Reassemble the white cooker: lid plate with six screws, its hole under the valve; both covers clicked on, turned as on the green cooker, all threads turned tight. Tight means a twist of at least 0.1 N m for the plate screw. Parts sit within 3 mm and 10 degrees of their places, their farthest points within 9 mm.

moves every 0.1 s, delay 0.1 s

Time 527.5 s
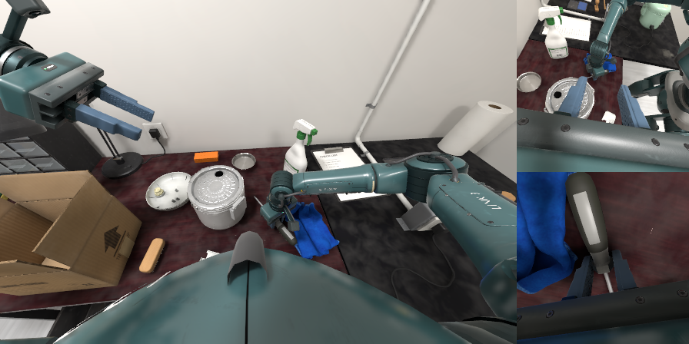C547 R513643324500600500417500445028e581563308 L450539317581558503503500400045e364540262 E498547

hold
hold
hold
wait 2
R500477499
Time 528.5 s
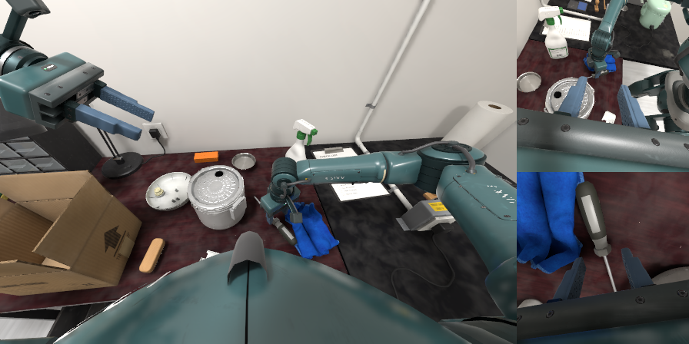C547 R513629324500600500414499448057e584557309 L450539317582558503503500400045e364540262 E498547

R498470498497519499500
R498471498497519499500
R498471498497519499500
R498471498497519499500
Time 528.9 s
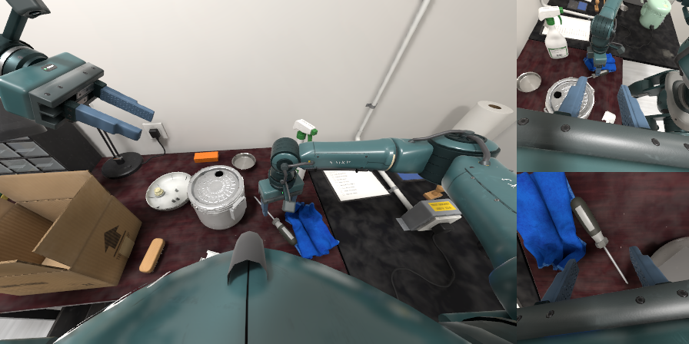C547 R512616323500600496403499474074e584552310 L450539317582558503503500400045e364540262 E498547

R497472497497519499500
R495475495497519500500
R492478494497519500500
R488483492497519500500
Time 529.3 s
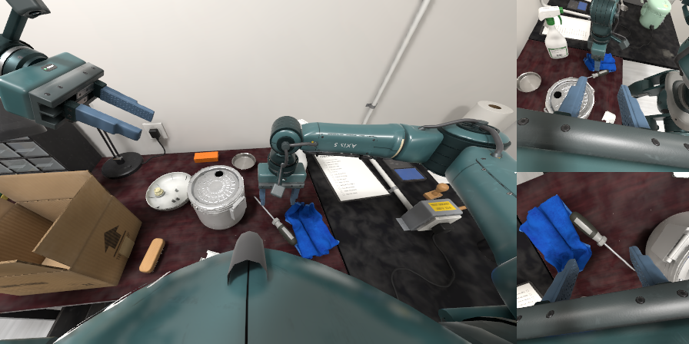C547 R510604321499600491400499503074e584548311 L450539317582558503503500400045e364540262 E498547

R485488489498519501500
R481492486498518502500
R478496485498518502500
R476499483498519502500
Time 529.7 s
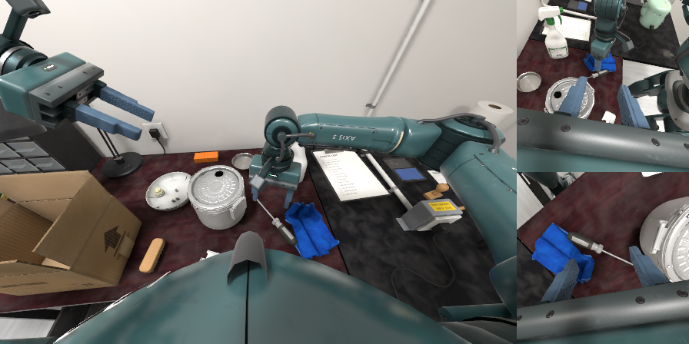C547 R504598317495599489405498531074e581547312 L450539317581558503503500400045e364540262 E498547

R476500483498519502500
R475500482497519502500
R474500483497519502500
R475500483498519503500
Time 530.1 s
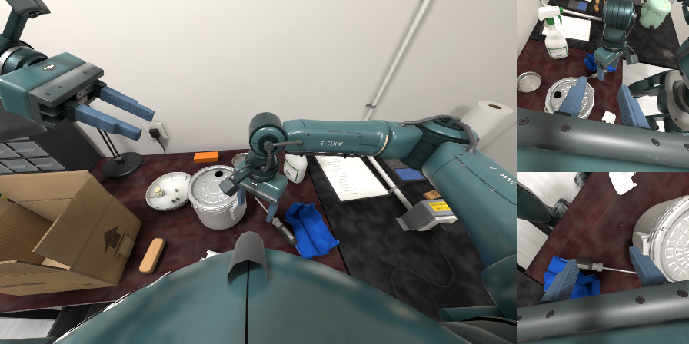C547 R493598309488599488418498557074e574549314 L450539317581558503503500400045e364540262 E498547

R476500483498519503500
R475500482498519502500
R475500483498519502500
R475500483498519502500
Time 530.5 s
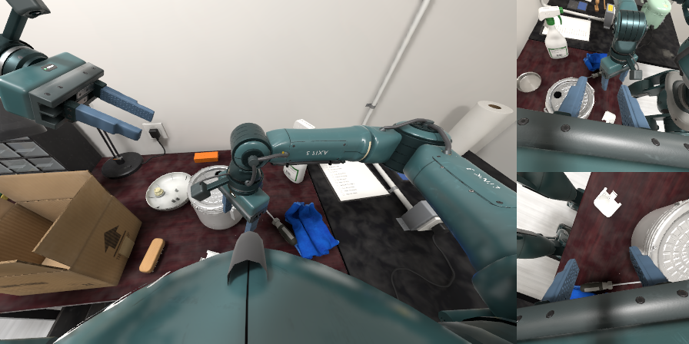C547 R482598302481598489437497578074e566551316 L450539317581558503503500400045e364540262 E498547

R476500484498519502500
R477501485498519502500
R479504486498519503500
R482508488498519503500
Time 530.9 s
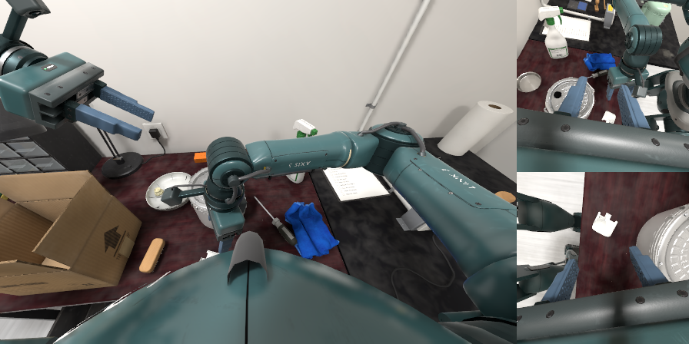C547 R471598295476597492462498593074e557553317 L450539317581558503503500400045e364540262 E498547

R486512491498519503500
R490518494499519503500
R493522497500519503500
R496525500500519503500
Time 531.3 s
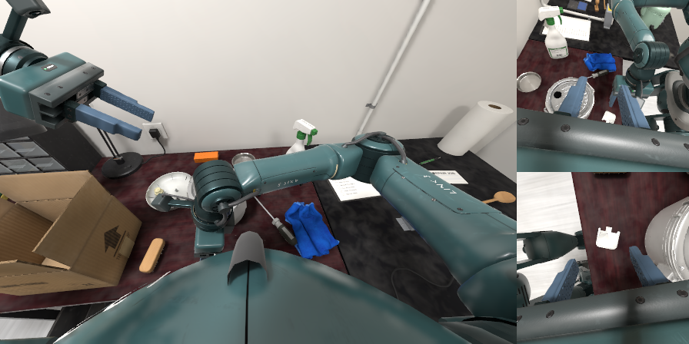C547 R465603291470595497490500599074e552558315 L450539317581558503503500400045e364540262 E498547

R499527502500518503500
R500529502500515502500
R500532501500511501500
R500536500500506501500e502516493
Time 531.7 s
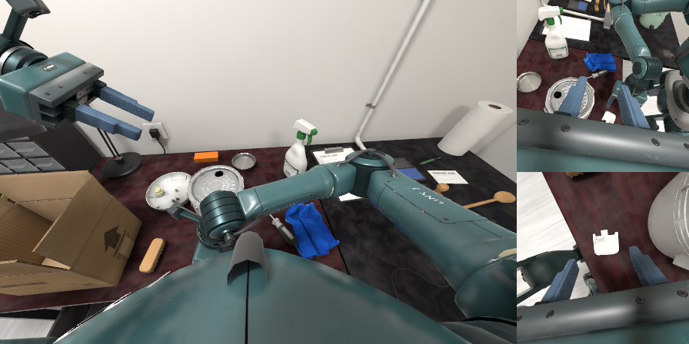C547 R464615292467594506516500599074e552566313 L450539317581558503503500400045e364540262 E498547

R500536500
R501523500
R501508500
hold
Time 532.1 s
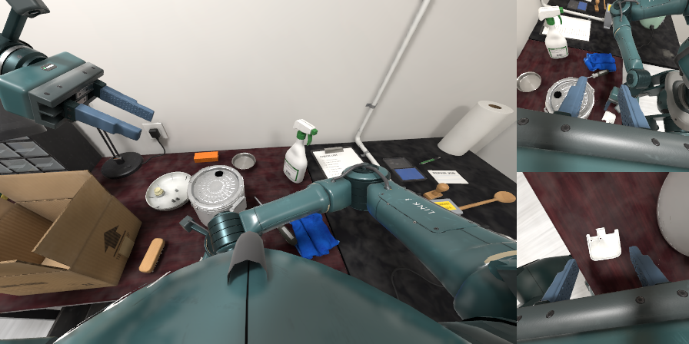C547 R464628291467594507522500598074e553572310 L450539317581558503503500400045e364540262 E498547

hold
R499510500500503500500
R498519501500505500500
R498520500500504500500
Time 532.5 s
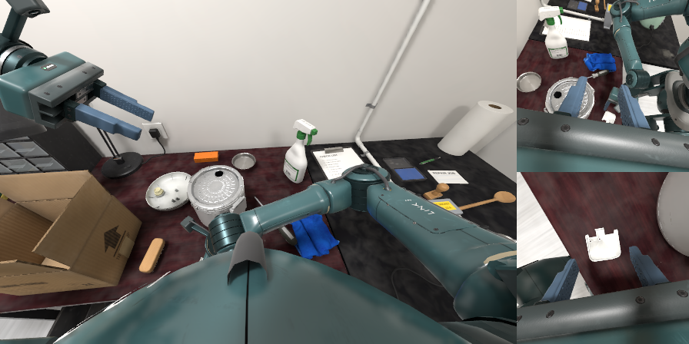C547 R464630292467594508523500597074e553574309 L450539317581558503503500400045e364540262 E498547

R499516500500502500500
R500513500500501500500
R500511500
R500507500
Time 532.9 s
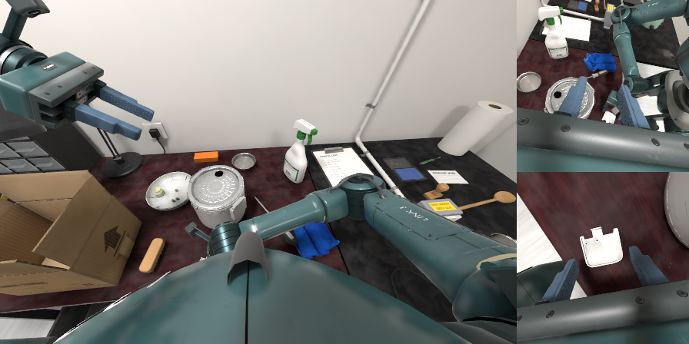C547 R463638292467594509527500596074e553578307 L450539317581558503503500400045e364540262 E498547

hold
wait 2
R500501500
R500503500
R500504500
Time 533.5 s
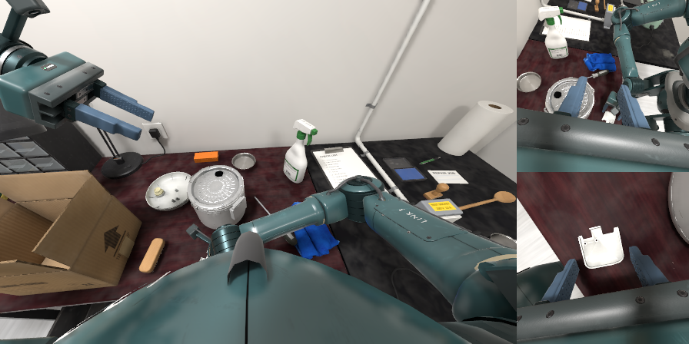C547 R463640292467594509527500596074e553578306 L450539317581558503503500400045e364540262 E498547

R500505500
R500505500
R500505500
R500505500
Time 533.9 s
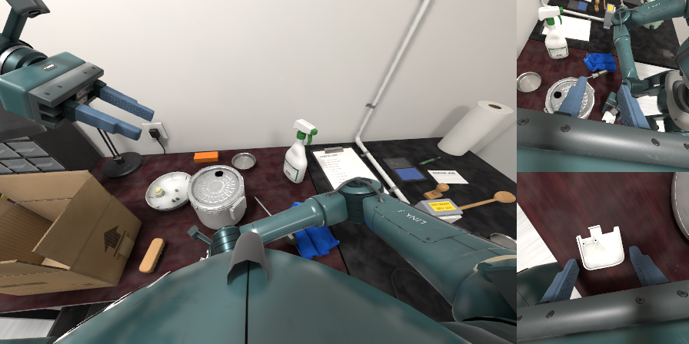C547 R463642292467594509527500596074e553579306 L450539317581558503503500400045e364540262 E498547

R500505500
R500500500
hold
hold
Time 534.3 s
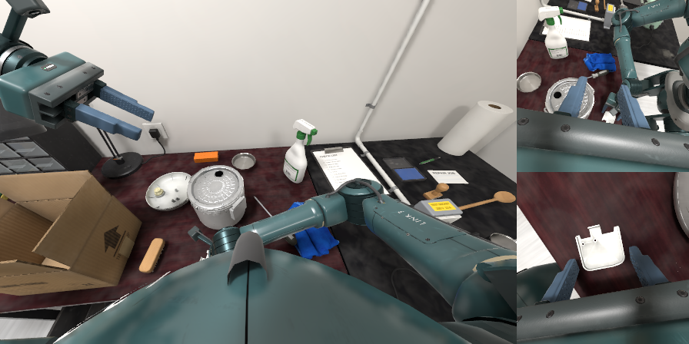C547 R463643292467594509527500596074e553580306 L450539317581558503503500400045e364540262 E498547

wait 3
R500500501500500500495
R500499501
R500499501500500500495
R500500500500500500495
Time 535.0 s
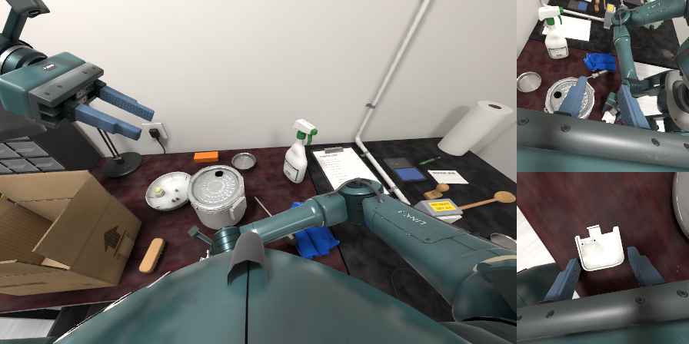C547 R463642292467594509527500596068e553580306 L450539317581558503503500400045e364540262 E498547

hold
R500500500500500500495
hold
R500500500500500500495
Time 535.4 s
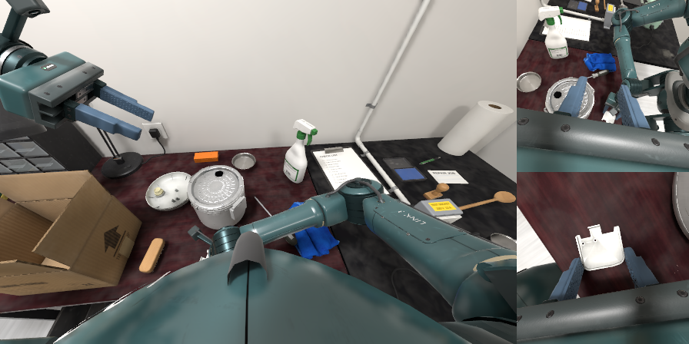C547 R463642292467594509527500596059e553580306 L450539317581558503503500400045e364540262 E498547

hold
R500500500500500500495
hold
R500496500
R500478500
R500458500
R499448500501498504500
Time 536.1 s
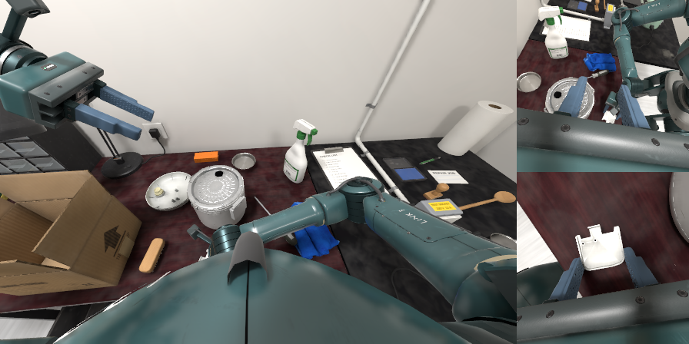C547 R463639292467594509527500596059e553578306 L450539317581558503503500400045e364540262 E498547

R498447500502496508500
R498448500502495510500
R498447500502494511500
R498448500501494511500e514479508
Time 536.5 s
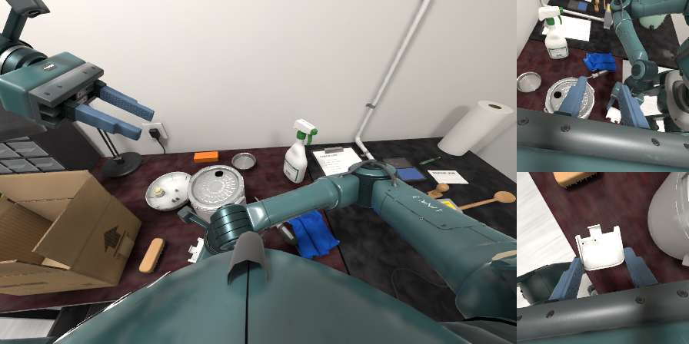C547 R463615292457590510522500597059e556570311 L450539317582558503503500400045e364540262 E498547

R498447501501494512500e515478507 L502503500500500500528
R504450508502494512500 L513516501
R513456516502494512500 L525530501
R522465525501494513500 L532537501
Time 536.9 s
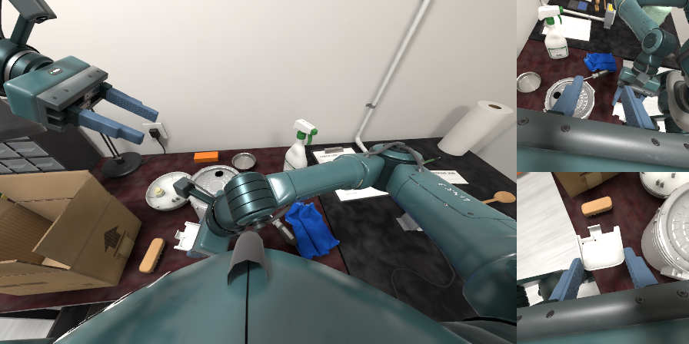C547 R463593293442581508514500599059e565561314 L452541317582558503504500400060e365541262 E498547

R527473531500494512500 L532537502
R530477534500494512500 L531537502
R530478535500494512500 L528535501501500500500
R531478535500494512500 L518522500
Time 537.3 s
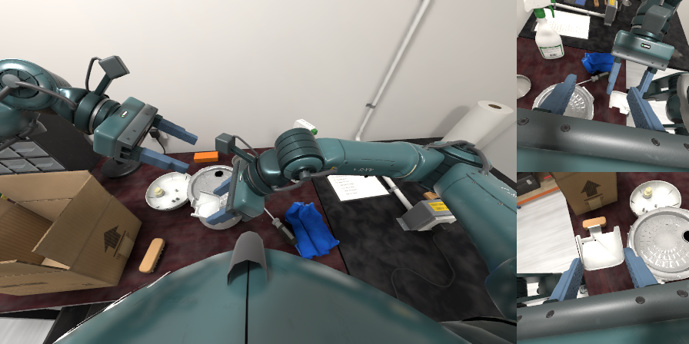C547 R474579306428569503504500600059e587557307 L465557318582558502503499400073e367546268 E498547

R529479532500494511500
R517487519 L500500500
R505496506501499502500
hold
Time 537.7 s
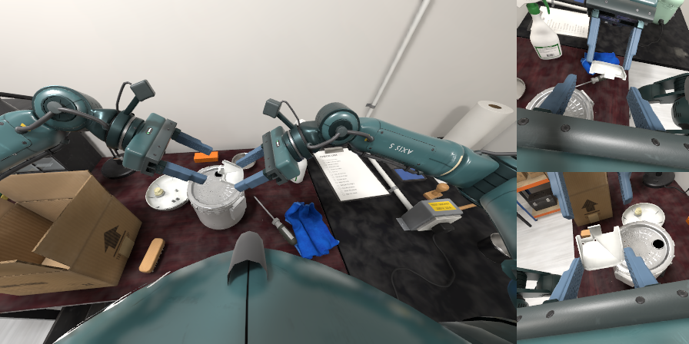C547 R486571318418558497497500600059e600556299 L470563318582558503503500400073e368549270 E498547

hold
R500500500
hold
L504501499500500498500
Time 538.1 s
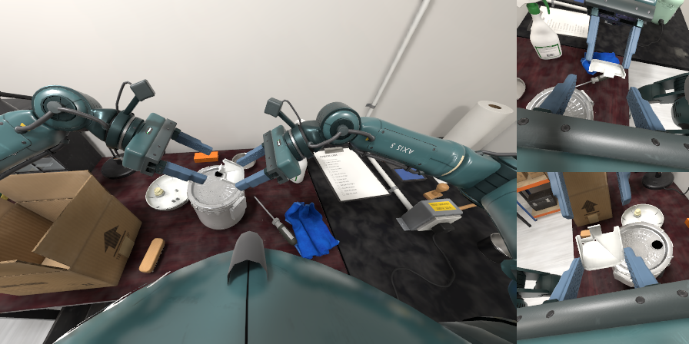C547 R486571318418557498497500600059e600557298 L470563318582558503503500400073e369549270 E498547

L511504497500500496500
L515507496500500496500
L514508498
L512507500
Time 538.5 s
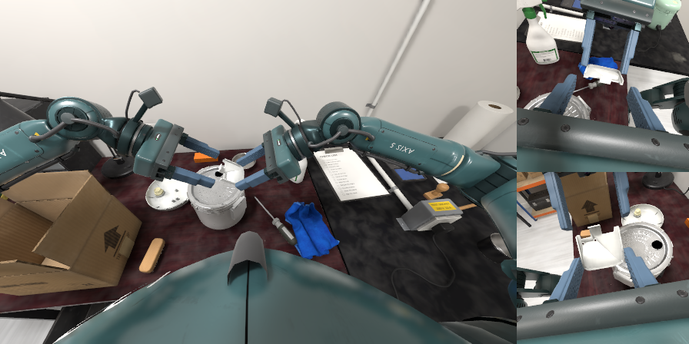C547 R486571318418557498497500600059e600557299 L475565317584554503504500400073e369550271 E498547

L512507501
L511508501
L511508501
L509505500e503500506
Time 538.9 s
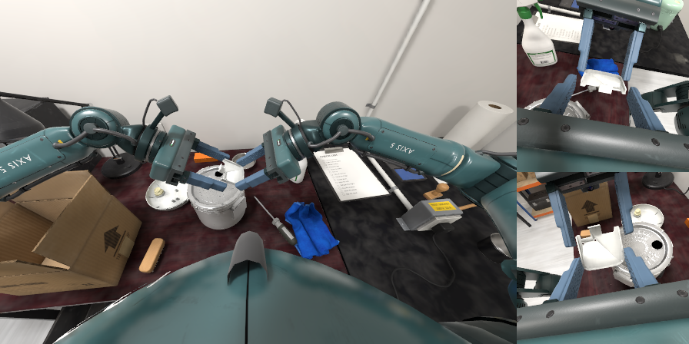C547 R486571318418557498497500600059e600557299 L480568317584554503503500400073e372553274 E498547

L505502500
hold
hold
L499500500501500500460
L499500500501500500460
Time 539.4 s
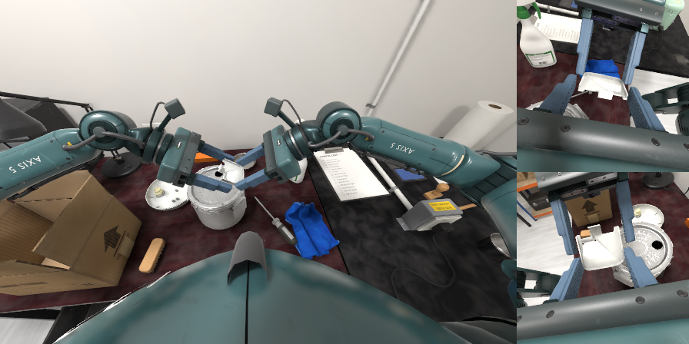C547 R486571318418557498497500600059e600557299 L482569317584554503504500400073e373553276 E498547

L500500500500500500460
L500500500500500500460
L501500500500500500490
L500500500500500500490
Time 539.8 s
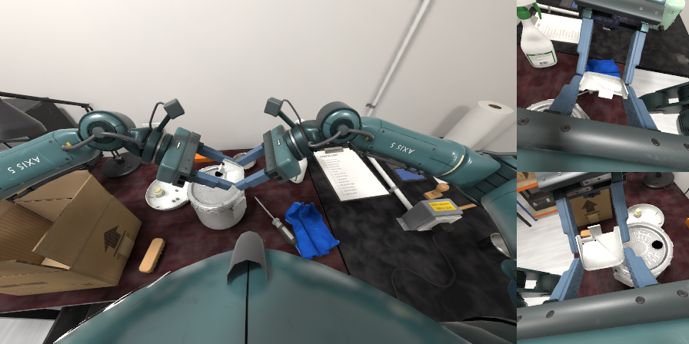C547 R486571318418557498497500600059e600557299 L482569317584554504504501400059e373553276 E498547

L500500500500500500490
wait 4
R500500500500500500515
hold
hold
hold
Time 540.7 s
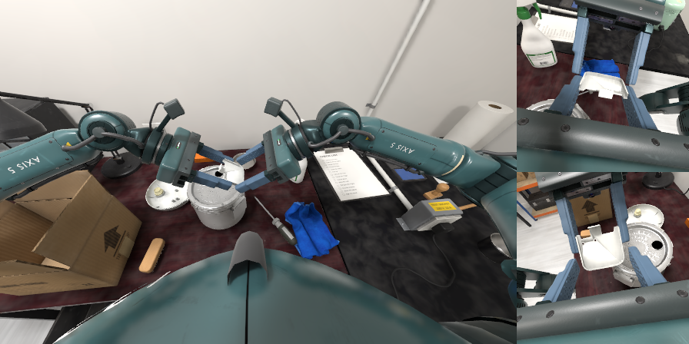C547 R486571318418557498497500600074e600557299 L481569317584554504504501400059e373553276 E498547

hold
hold
R517489501
R536479501 L500500500499499500500
R547483499500501499500 L502502501496493501500
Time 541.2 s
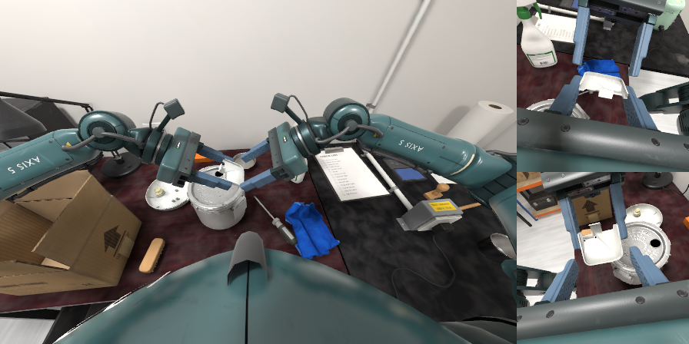C547 R491568318418557498497499600074e603556297 L482569317584554504504501400059e373553276 E498547

R549493497499503497500 L503504502493487502500
R551500497499504496500 L502505503492485502500
R551503496499503496500 L502505503491484503500
R551504496500503496500 L502505502491484503500
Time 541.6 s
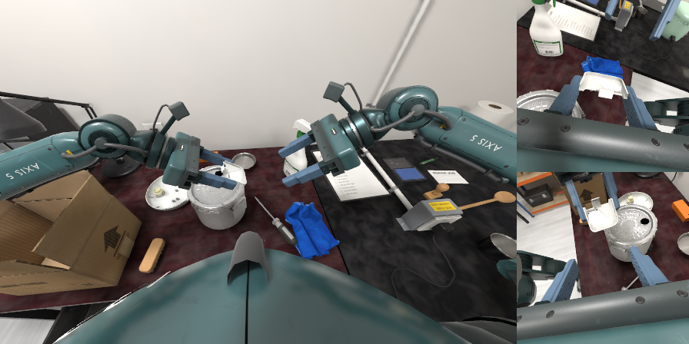C547 R513565317421561501502500600074e617551282 L482571318581557513522491403059e372551276 E498547

R551504496500504496500 L502506502491484502500
R550504496499504496500 L501505503491484502500
R551504496499503496500 L501505503491484503500
R551504496500503496500 L502505503491484503500
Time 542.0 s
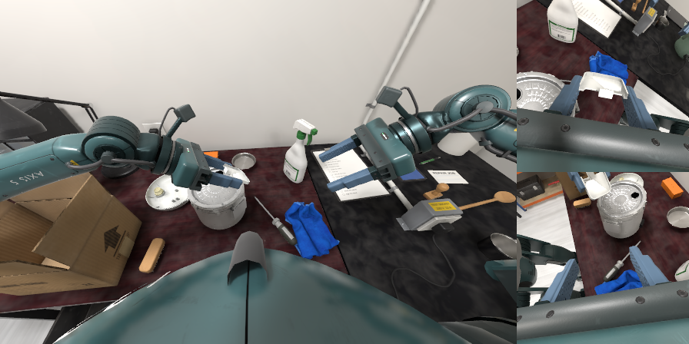C547 R535566315425565505507501600074e627543262 L483574319574563524545479413059e373550278 E498547

R551504496500504496500 L502506502491484502500
R551504496499504496500 L501506502491483502500e509497512
R547504496499503496500 L501506501491483503500
R529503498 L501505501491484503500
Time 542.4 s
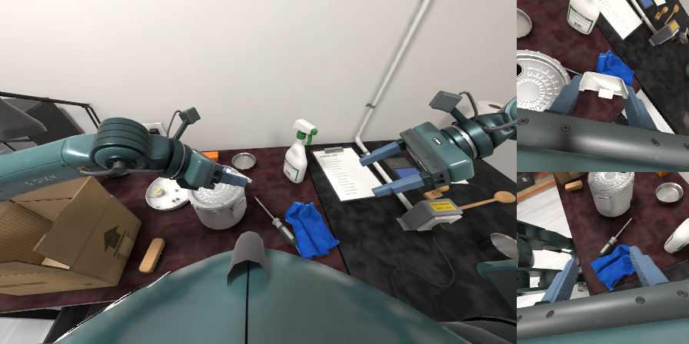C547 R557568312429570509513500599074e630533243 L484576320564570532566471430059e376549283 E498547

R510501499500501499500 L501506501491484502500
L501506502491484502500
L501505502491484503500
L502505501491484503500
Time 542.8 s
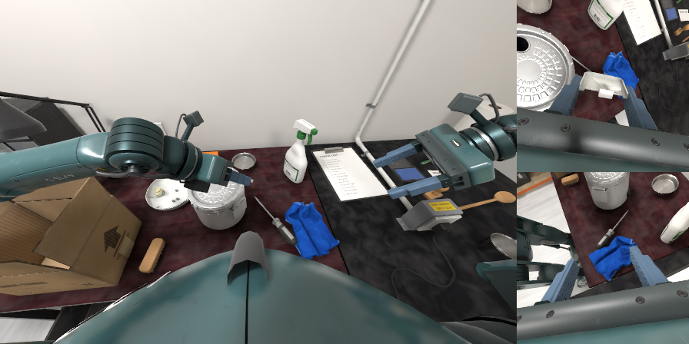C547 R562568312430571510514500599074e630530238 L484579320553577536581466452059e381550288 E498547

L501506501492484502500
L501506500491484502500
L501506500491484503500e516496515
L501506500491484503500
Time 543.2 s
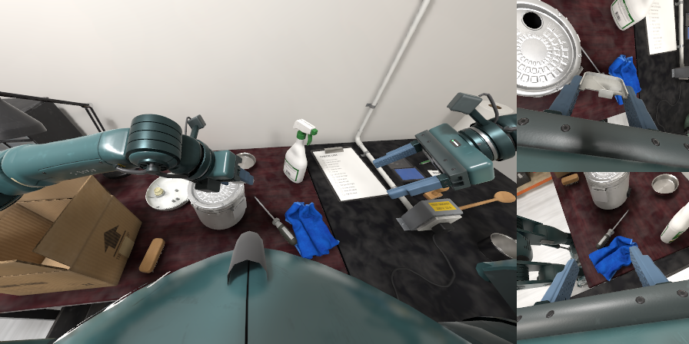C547 R562568312430571510514500599074e630530238 L485581321541584536591465478059e388550295 E498547

L501505500491484502500
L501505500491485502500
L501505500492485503500
L501506500491484503500
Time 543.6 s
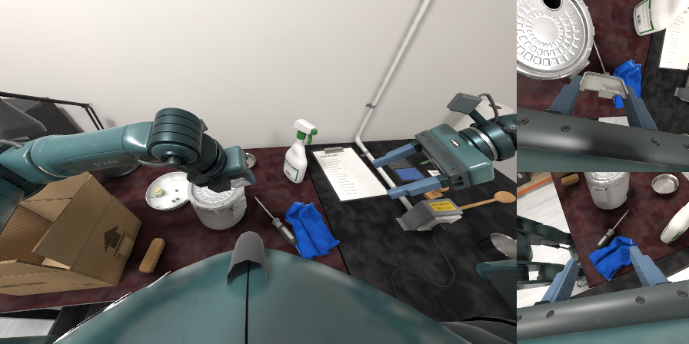C547 R562568312430571510514500599074e630530238 L485584321529590533595468505059e395549300 E498547

L501506499491484502500
L501505499491484502500
L501505499491484503500
L501505499491484503500
